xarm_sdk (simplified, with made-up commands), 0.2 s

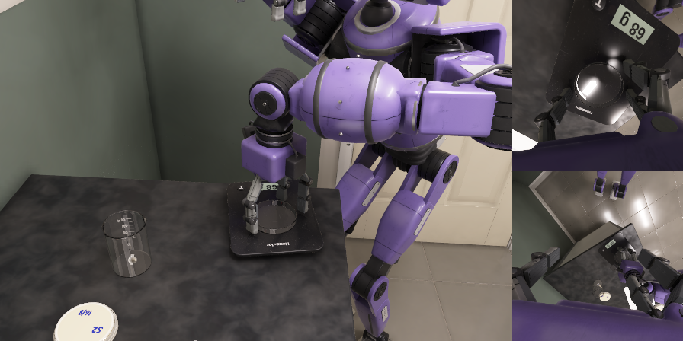R 410 -49 1318, 0 0 -100, 0 100 0, 128. L 535 127 997, 0 0 -100, -100 -9 0, 99. Camera 1000 628 1568, -53 -63 -57, -76 65 0
right.set_servo_cartesian([410.2, -49.5, 1318.2, 180.0, 0.0, -180.0])
right.set_gripper_position(849)
left.set_servo_cartesian([535.4, 126.6, 996.8, 179.9, 0.1, -84.8])
left.set_gripper_position(656)

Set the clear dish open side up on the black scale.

right.set_servo_cartesian([410.1, -49.5, 1318.4, 180.0, 0.0, -180.0])
right.set_gripper_position(850)
left.set_servo_cartesian([535.4, 126.6, 1000.8, 179.9, 0.1, -84.7])
left.set_gripper_position(848)
